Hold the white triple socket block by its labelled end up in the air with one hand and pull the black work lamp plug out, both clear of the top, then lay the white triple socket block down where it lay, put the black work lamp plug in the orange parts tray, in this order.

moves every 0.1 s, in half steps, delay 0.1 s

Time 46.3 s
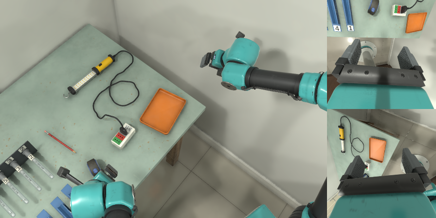C563 R553736419476589539593532484094 L457739315496589546566468568094

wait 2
L500502500499496497500
L501506498499490493500
L499512497499484488500
L500516496497478483500
L502518496496472479500
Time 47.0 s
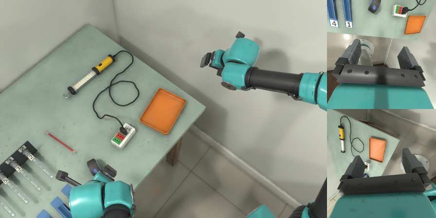C563 R553736419476589539593532484094 L457741314497589545557464574094

L502520495496468474500
L502524495494462469500
L505528494491454465500
L507530494490450463500
L509530495488444458500
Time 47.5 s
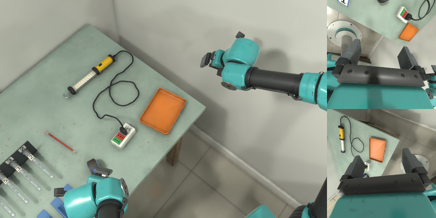C563 R553736419476589539593532484094 L458748313507591541516458589094

L510530498487440455500
L513532499486436452500
L515530500484434449500
L518530504481432445500
L519526506482430443500
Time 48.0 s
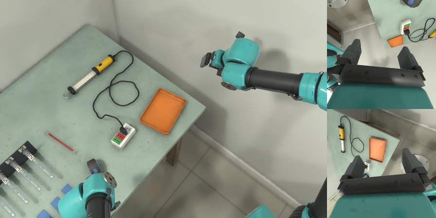C563 R553736419476589539593532484094 L461756313525588540447478582094

L519524511478428442500
L518520514477428439500
L518520519475428438500
L514514522475430438500
L515512526475430434500
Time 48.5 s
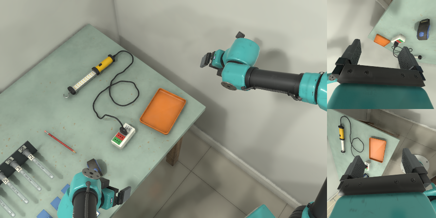C563 R553736419476589539593532484094 L466762316543577546410533528094

L511508529473432433500
L505504533473436433500
L500502533476438432500
L497500536476440432500
L493498536477446435500
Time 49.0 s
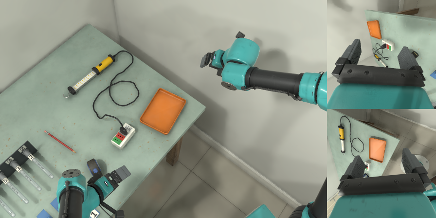C563 R553736419476589539593532484094 L468763326555556562458583462094

L488496536480450436500
L484496536482452437500
L481496533483458440500
L477494531486462443500
L476496529488466449500
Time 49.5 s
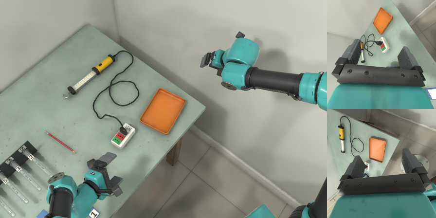C563 R553736419476589539593532484094 L464762335552538576522580445094

L475496526488470453500
L476496524491474457500
L478496521493476462500
L480498515496480470500
L484498512497484472500
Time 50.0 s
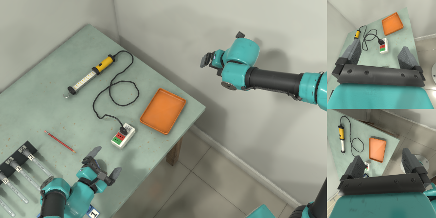C563 R553736419476589539593532484094 L457761341543524587567556451094

L487498510498488479500
L490498507499492487500
L494500504499496493500
L497500501
hold
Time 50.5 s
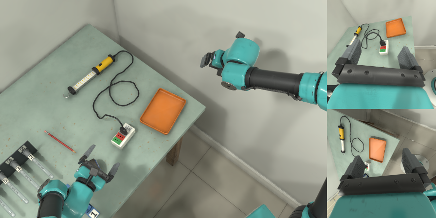C563 R553736419476589539593532484094 L455761343540520589576546455094

L500500500
hold
R497500503
R485496513506494501500
R473492525512488503500
R459490538518484504500
R449488545522482505500
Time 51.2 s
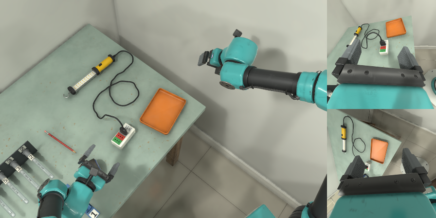C563 R549735423473586542594534491094 L455761343540520589576547455094

R452488540522480505500
R456488535520482505500
R456490531518482504500
R454490530518482504500
R446488533520478505500
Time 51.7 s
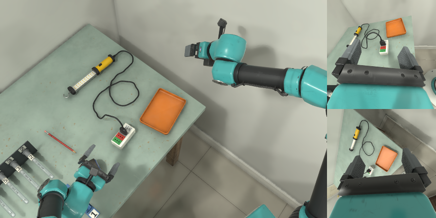C563 R537732432463578551592536512094 L455761343540520589576547455094

R436488530522472505500
R433490527524470506500
R433492523522470505500
R432492520522470505500
R433494514520470505500
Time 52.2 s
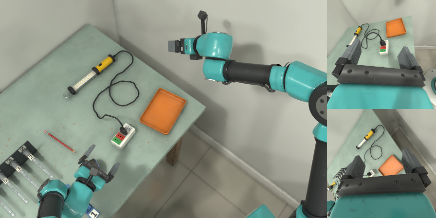C563 R520730439446565554584535541094 L455761343540520589576547455094

R435498508520468505500
R435500504520468505500
R437502498518466504500
R437508494516466503500
R441510489514466502500
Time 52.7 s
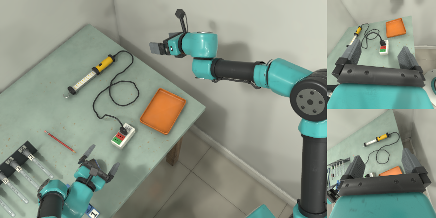C563 R502730440429554546566527570094 L455761343540520589576547455094

R444514484514466502500
R445516480515464500500
R449520477513464499500
R453526472511464500500
R457528470511464500500
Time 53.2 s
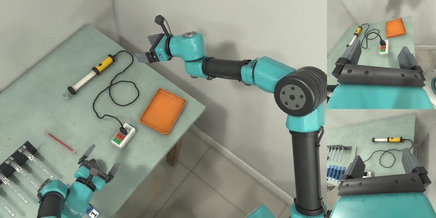C563 R485735435416549525536515592094 L455761343540520589576547455094

R460532467509464500500
R464536464510464498500
R467538461508464497500
R471540461506464496500
R477546459506462496500
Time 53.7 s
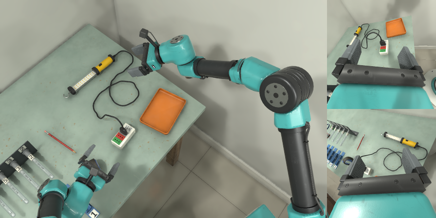C563 R475744425413549500504507600094 L455761343540520589576547455094

R482546457506464496500
R487548457504464495500
R493550457503464493500
R496554459503464493500
R501556459501464492500
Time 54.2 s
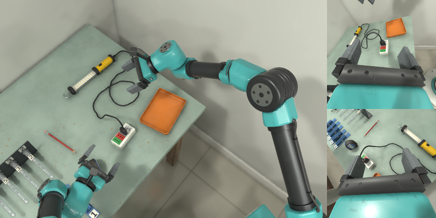C563 R472756414419554476473503596094 L455761343540520589576547455094

R506554461500466491500
R510552463500468491500
R509542469501474492500
R509538475501476494500
R510542474501474494500
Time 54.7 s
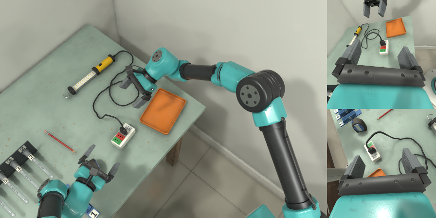C563 R473771403435560453444505583094 L455761343541520589576547455094

R509552471501472494500
R501560470503468497500
R495566472505468502500
R492560474507472503500
R491548481507476503500
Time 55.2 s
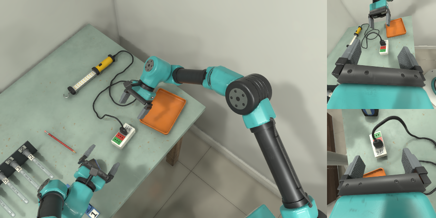C563 R474785396450563440425504567094 L455761343540520589576547455094

R493534486504484502500
R497522492501490503500
R497512497
R498504499502498501500
hold
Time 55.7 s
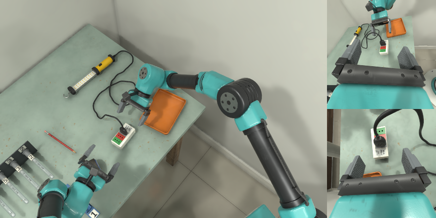C563 R473793393457564436417500555094 L455761343541520589576547455094

hold
R501504498500500500478
R499518493
R498534486498502499500
R496548479498504499500
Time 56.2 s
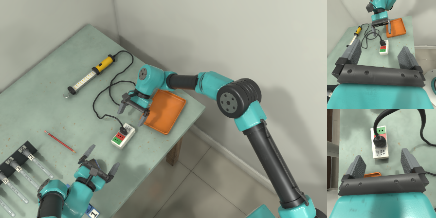C563 R473796392458564436417500555081 L455761343541520589576547455094

R494552475
R489542475
R488530477
R488522482
R490516487
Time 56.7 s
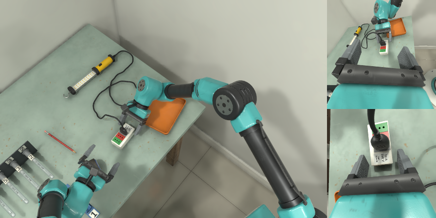C563 R471806386457564436417500556072 L455761343541520589576547455094

R494506493
hold
R500500500
hold
R500500500500502500460 L500500500500500500468
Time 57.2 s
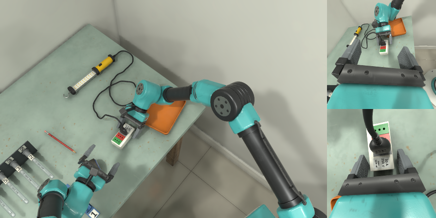C563 R469808384457564436418500557072 L455761343541520589576547455094

R500500500500502500460
R500500500500500500460
R500500500500500500460
R500500500500500500460
R500500500500500500490
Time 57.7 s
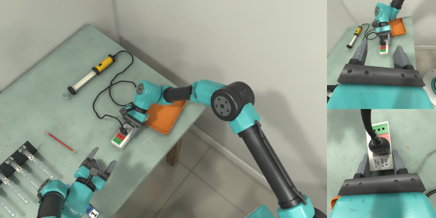C563 R469808384456564437418500557050 L455761343541520589576547455062

R500498500500500500490
R500482500500500500490
R500464500502500501500
R501444498505500502500
R501432498510498507500 L501500503
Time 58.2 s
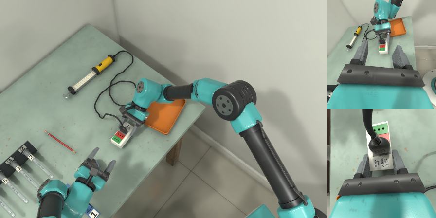C563 R469802384456565438418499557050 L455761343541520589576547455062

R502434496518498513500 L507504510
R504450495523500517500 L511508520
R504460495527500519500 L516510527
R504464495527498519500 L520510533
R502466495527498519500 L522512538
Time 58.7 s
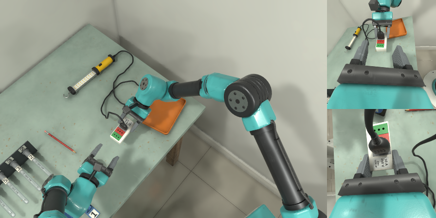C563 R470789383447569450419477554050 L457763348541520589576547455062

R503468497525500518500 L525514542
R502472496522500514500 L522514538
R502478496517500510500 L518510532
R502484496512500508500 L516510529
R503488499508500506500 L515508524
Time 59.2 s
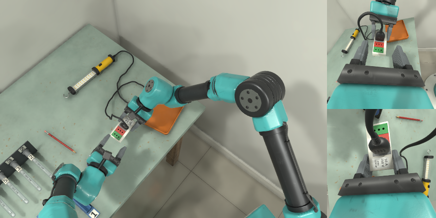C563 R470782382438570464423457547050 L463766358541520589576547455062

R500494500 L510508517
R500496500501500503500 L506506511
L503502508
R500500500 L504500506
hold
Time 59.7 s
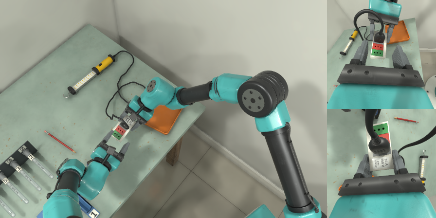C563 R471780382437570466424453546050 L465767362541520589576547455062

hold
hold
L504502515500500500492
L511502534
L516504547503502499500
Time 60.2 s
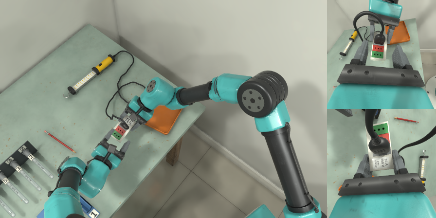C563 R471781382437570466424453546050 L466768364541520589576547455057

L517506549
L518508543
L514506533
L511506525
L510504517
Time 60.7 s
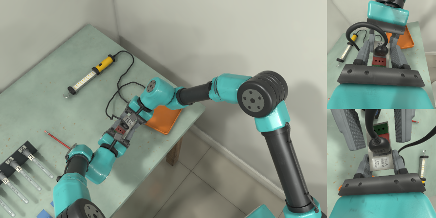C563 R471781382437570466424453546050 L470769376541519589576547455054

L505502509
L501500503
hold
hold
L500500500500500500460
L500500500500500500460
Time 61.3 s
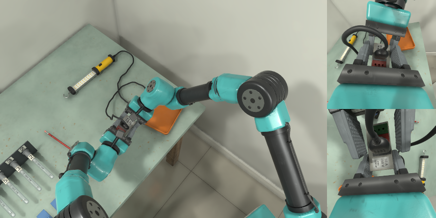C563 R471781382437570466424453546050 L471770377541519589576547455052

L500500500500500500460
L500500500500500500460
L500500500500500500464
hold
L500498500
L501492498
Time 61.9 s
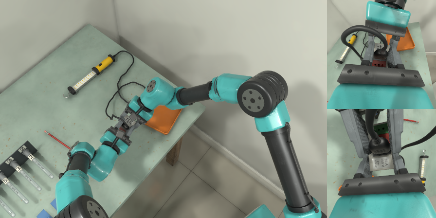C563 R471781382437570466424453546050 L471770377541519589576547455034

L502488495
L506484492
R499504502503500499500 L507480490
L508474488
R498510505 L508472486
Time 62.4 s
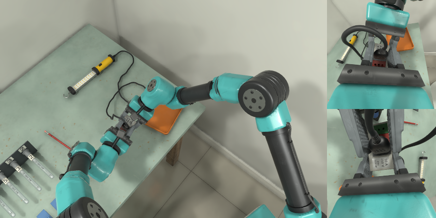C563 R471779381436569465424453545050 L472767376541519589576547455034

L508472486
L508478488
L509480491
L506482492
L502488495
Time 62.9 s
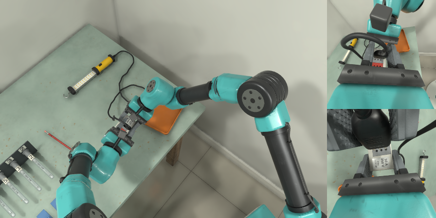C563 R471780382437570466424453545050 L474761373541519589576547455034

L502494496
hold
hold
hold
L493498490497498501500
R500500500498500499500 L487496481
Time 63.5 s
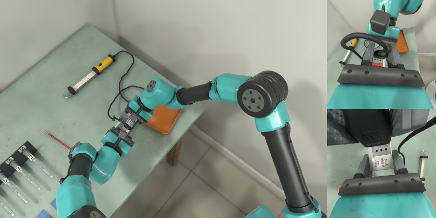C563 R471780382437570466424453545050 L475760373541519589576547455034

R500508500493500497500 L485494476496498500500
R499518502488500492500 L483494475491498500500
R497526503482500487500 L479494469488496501500
R496532505476500485500 L474496464484496502500
R498538505472500483500 L471498463482496501500
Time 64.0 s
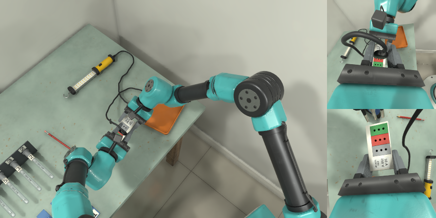C563 R470784382441570460422462549050 L470758366539525589577544454034

R498538505472500483500 L470498465482494501500
R498540505471500481500 L472498465482494501500
R498540505473500481500 L475498469481494503500
R497542503476500485500 L476500471481494503500
R497544503480502487500 L479500473482494501500
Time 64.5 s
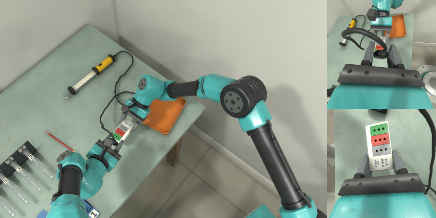C563 R470795384453567443418489556050 L463758356534540585579537451034

R498544504486502492500 L480500476485496500500
R499540502495500498500 L483500479487496501500
R500530500 L486500483490496502500
R500522500 L489498486493498501500
R500518500 L492500490493498501500
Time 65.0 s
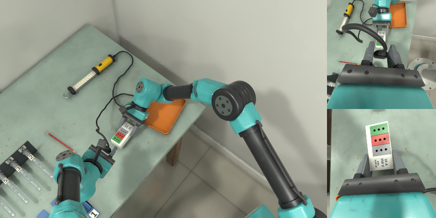C563 R469805384457564436417500556050 L458758350531551580581530450034

R500514500 L493500490493498501500
R500506500 L496500494
R500502500
hold
hold
R500500500500500500528
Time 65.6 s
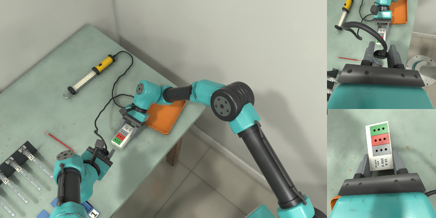C563 R469808384457564436418500557050 L456758348530555578581528449034

hold
hold
hold
hold
hold
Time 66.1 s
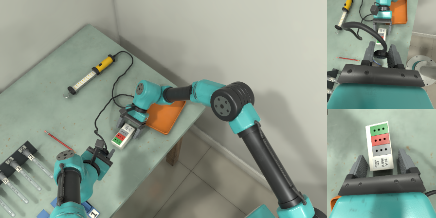C563 R469808384457564436418500557078 L456758348530555578581528449034

R501490503 L506504507496500498500
R505472509 L516512523491502496500
R518450514500504500500 L529518539485504493500
R535432520500508500500 L537526549479504493500
R552428521500514500500 L537526549477504492500
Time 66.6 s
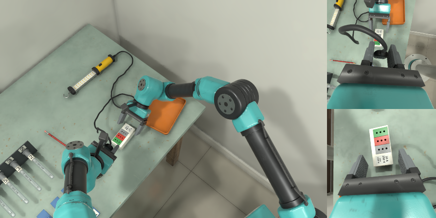C563 R473798387455564438419500559078 L461762355534561571581519445034

R569438518500520500500 L534522546480502495500
R583452511500526500500 L535522549479500497500
R593462509500532500500 L546528562475498497500
R595470508498532499500 L554532575471496500500
R600470507500534500500 L559532579472494503500
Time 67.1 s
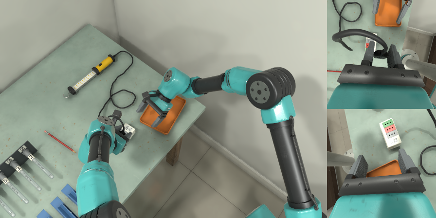C563 R493786390442564449434500576078 L471768369537573557582504442034

R596472506500534500500 L559530579475492506500
R594472505500532500500 L559526579479492508500
R598474507501532498500 L561524580482490512500
R598472507501534498500 L561522578485488513500
R598472507500534500500 L564522577490486513500
